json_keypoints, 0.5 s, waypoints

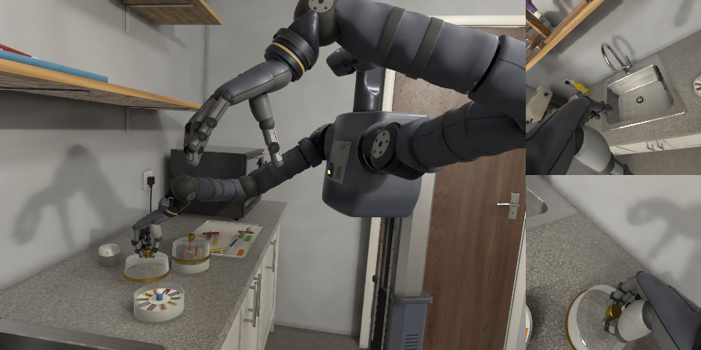R 643 -88 92, 0 0 -100, 95 -30 0, 16, tips 15 30 124, 21 61 125, 3 62 126, -13 55 122, -28 58 109. L 444 419 421, 0 0 -100, -100 0 0, 96, tips 15 12 123, 21 -106 124, 4 -106 125, -13 -107 122, -28 -104 102. Base. Camera 491 898 463, -17 -98 -13, -98 17 5
{"right": {"points": [642.6, -87.3, 211.7, 625.6, -82.2, 91.7, 660.0, -92.9, 91.8], "thumb": [14.6, 30.2, 124.5], "index": [20.8, 60.6, 125.4], "middle": [3.3, 61.8, 125.8], "ring": [-12.7, 55.4, 122.1], "little": [-27.9, 58.2, 109.0]}, "left": {"points": [444.3, 419.4, 540.6, 386.3, 419.3, 420.6, 502.3, 419.3, 420.6], "thumb": [15.0, 12.0, 123.1], "index": [21.1, -105.7, 124.2], "middle": [4.0, -106.2, 125.3], "ring": [-12.5, -106.9, 121.5], "little": [-28.1, -104.4, 102.2]}, "base": [0.0, 0.0, 0.000]}

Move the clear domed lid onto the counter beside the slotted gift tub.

{"right": {"points": [643.8, -87.1, 182.6, 633.8, -84.8, 62.6, 654.3, -91.2, 62.7], "thumb": [14.6, 36.2, 122.5], "index": [21.3, 57.0, 124.3], "middle": [3.7, 58.1, 124.6], "little": [-27.8, 58.4, 109.0]}, "left": {"points": [444.3, 419.1, 540.6, 386.3, 419.0, 420.6, 502.3, 419.1, 420.6]}}
